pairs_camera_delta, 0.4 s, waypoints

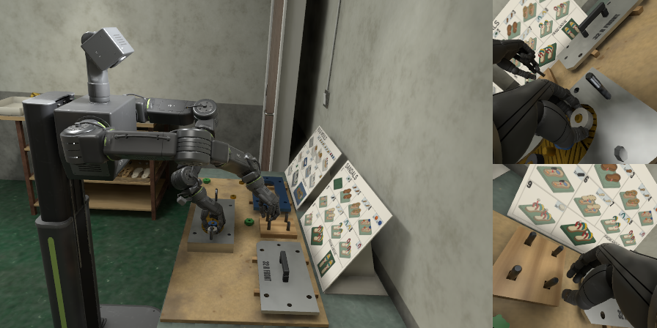R 75 183 1270, -8 93 36, 94 19 -30, 17, tips 12 25 104, 20 54 105, 5 54 105, -8 34 56, -18 33 50. L -115 221 1239, -4 94 35, -100 -6 5, 20, tips 12 -22 104, 21 -56 105, 3 -53 105, -8 -36 47, -18 -35 43. Base. Camera 714, 6 -93 -36

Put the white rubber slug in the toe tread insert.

R: position x=+1 y=+0 z=+0 rotation rx=+0.0 ry=+0.0 rz=+0.1 grip=+1 thumb thumb_x=+0 thumb_y=+0 thumb_z=+0 index index_x=+0 index_y=+0 index_z=+0 middle middle_x=+0 middle_y=+0 middle_z=+0 ring ring_x=+0 ring_y=+0 ring_z=+0 little little_x=+0 little_y=+0 little_z=+0 | L: position x=+0 y=-1 z=+0 rotation rx=+0.3 ry=-0.1 rz=+0.3 grip=+3 thumb thumb_x=+0 thumb_y=+2 thumb_z=+0 index index_x=+0 index_y=-1 index_z=+0 middle middle_x=+0 middle_y=-2 middle_z=+0 ring ring_x=+0 ring_y=+0 ring_z=-1 little little_x=+0 little_y=+1 little_z=+0 | base forward=+0 left=+0 turn_left=+0.0
